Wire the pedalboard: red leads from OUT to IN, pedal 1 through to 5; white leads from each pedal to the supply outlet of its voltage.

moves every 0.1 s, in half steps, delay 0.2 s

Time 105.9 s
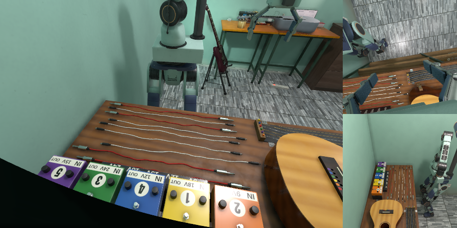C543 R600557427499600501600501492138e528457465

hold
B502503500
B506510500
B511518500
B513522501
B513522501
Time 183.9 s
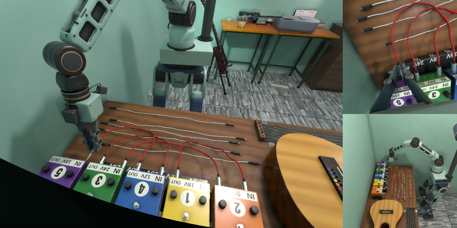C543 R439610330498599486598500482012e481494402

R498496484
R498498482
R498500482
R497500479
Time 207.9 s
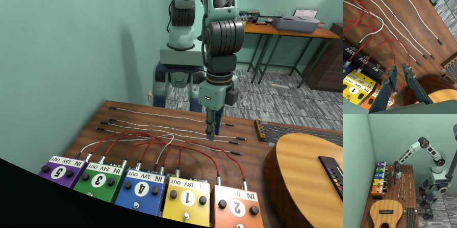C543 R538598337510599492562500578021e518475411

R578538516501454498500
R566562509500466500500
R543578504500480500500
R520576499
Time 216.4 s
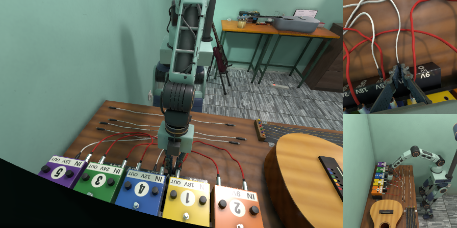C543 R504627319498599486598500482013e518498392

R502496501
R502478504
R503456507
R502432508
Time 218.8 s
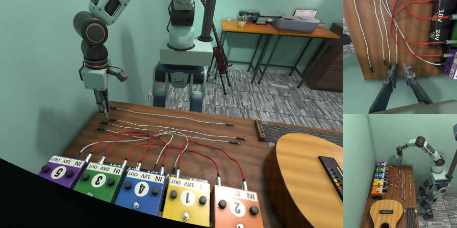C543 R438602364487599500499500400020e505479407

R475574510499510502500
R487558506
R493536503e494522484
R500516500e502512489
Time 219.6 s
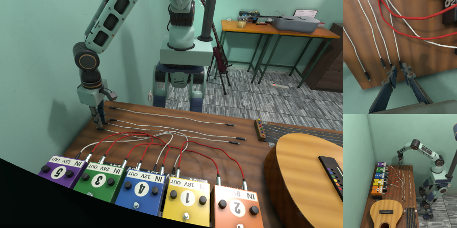C543 R428621369487599502484500401020e495492398

hold
R494514498500502500500
R489528498500506500497
R489536498500506500500
R490536501500504500500
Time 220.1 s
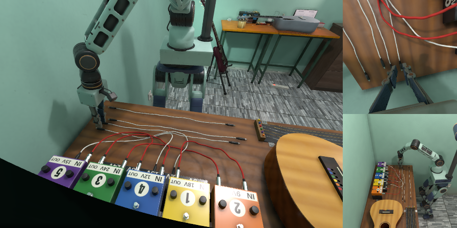C543 R428622369487599502483500401020e494493397

R493526500
R496520499500502500500
R498512499
R499506502500500500483
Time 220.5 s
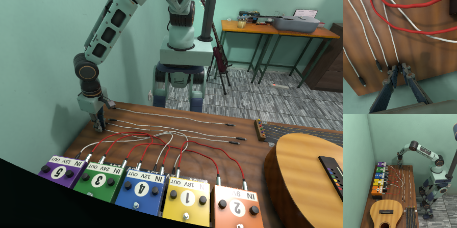C543 R426629369487599503480500402017e491499395

R500506500
hold
hold
hold
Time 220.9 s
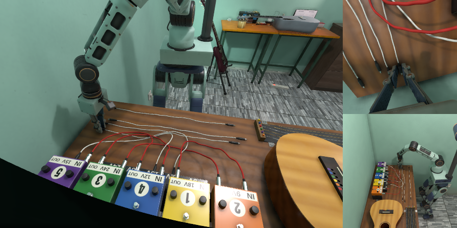C543 R426631369487599503479500402012e490500394

hold
R501500498
R507480500499494502500
R517460507499484502500
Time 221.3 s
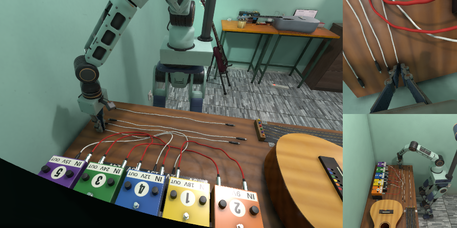C543 R425631369487599503480500402009e490500394

R531456518500468500500
R541466525503452499500
R545472527503444499500
R552474527501442498500
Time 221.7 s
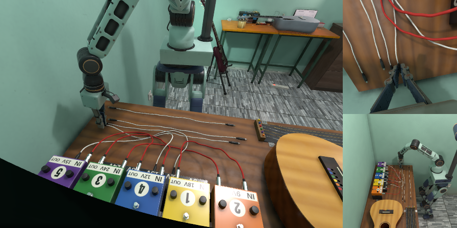C543 R429624371486599500493499400009e493492399

R555476526501444498500
R557476523500444500500
R562474515500444500500
R569472512503444499500
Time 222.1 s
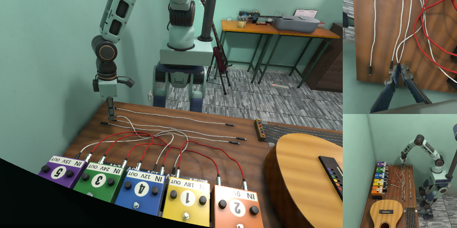C543 R440618376487599495535500406009e493479410

R579472504503444499500
R590470497501442498500
R601466485501442498500
R606464469501444498500
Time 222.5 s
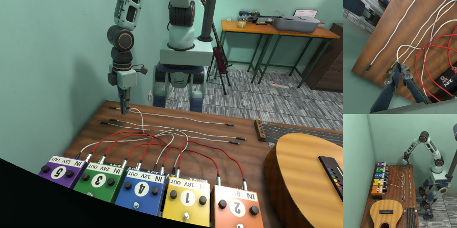C543 R455612379490599490571500430009e497469420

R604466447501448498500
R591470423500456500500
R565480401500468500500
R540488385501480498500
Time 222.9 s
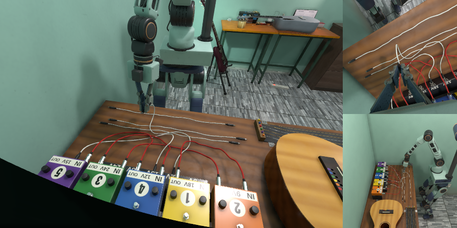C543 R478605373495599487594500466009e505464427

R517496380499492497500
R504500378
R501500374
R500504380497500501500
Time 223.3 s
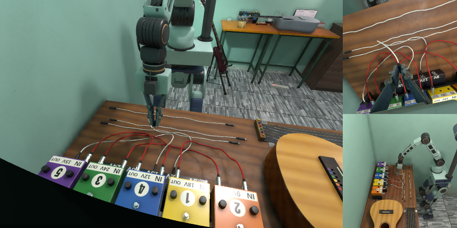C543 R488601349498599488598500483009e508470417

R499520399
R497536421
R495538446
R494526470
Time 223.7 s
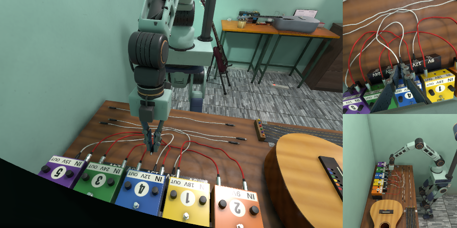C543 R488603324498599488599500483009e508484402

R495512485
R497504493
R498500496
hold
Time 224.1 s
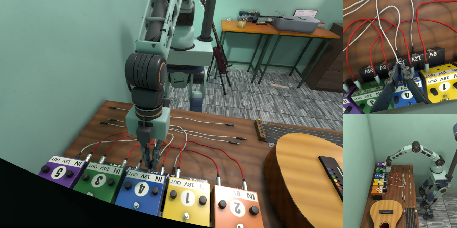C543 R487609315498599487598500483009e507492396

R500500500
hold
hold
R498500492
R498498484
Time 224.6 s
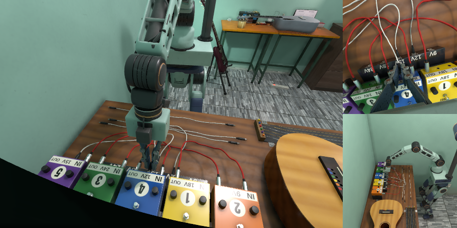C543 R487609315498599486598500483009e507492396

R496498481
R496498481
R494500480
R495500475
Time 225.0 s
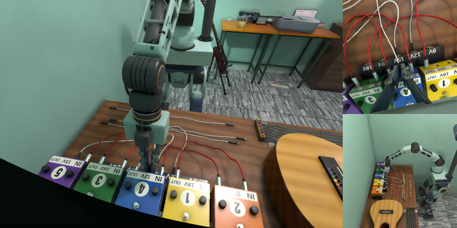C543 R487609312498599487598500483009e507494394

R494500472
R493500467
hold
hold
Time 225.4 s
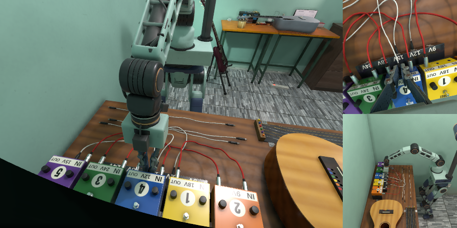C543 R487609310498599489598500483009e506498393

R497500491
R501500503
R499500504
R499500504499500502510
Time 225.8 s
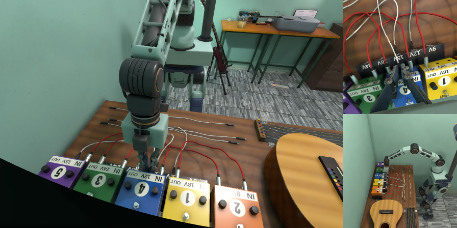C543 R487609310498599488598500483009e506497393

R499500504500500500508
hold
hold
R500496500
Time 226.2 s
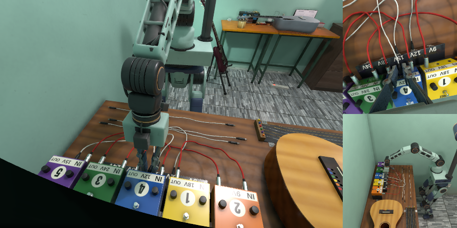C543 R486609311498599486598500483017e507495394

R501478503
R499456509500502500500
R485446526500514500500
R468450548500528500500
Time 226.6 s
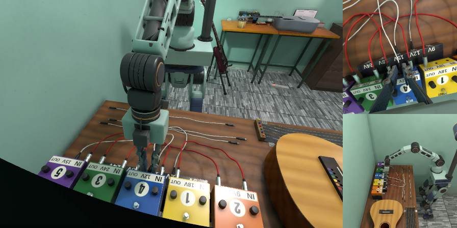C543 R486606311498599486598500483017e507494395

R449470567500542500500
R438492576500552500500
R434504579501554498500
R433502580503554499500e505476522
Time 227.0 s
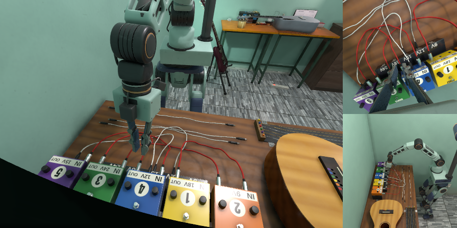C543 R478597323494599487591500459017e507484402

R433502580502556501500
R432504582502556501503
R432502582500556500500
R432502582500554500500
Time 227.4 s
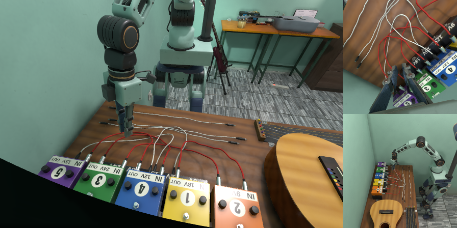C543 R464598340490599490566500425017e508478408

R432502582502554501500
R433504580503554499500
R434508579501554498500
R434518579500554500500
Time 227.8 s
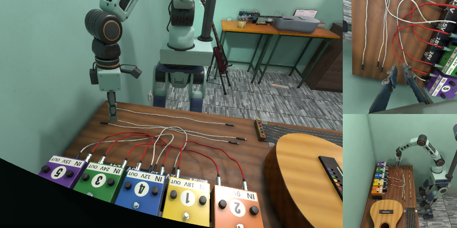C543 R448598358487599495530500405020e506475411

R438540569502546501500
R447562556502536501500
R461574537500524500500
R476574518500510500500
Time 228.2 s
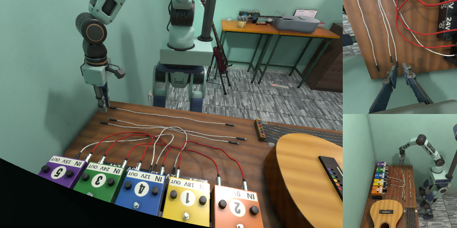C543 R434605374486599501492500400020e500477410

R488558507
R494536501501500503500
R498516499499500502500
R501510498
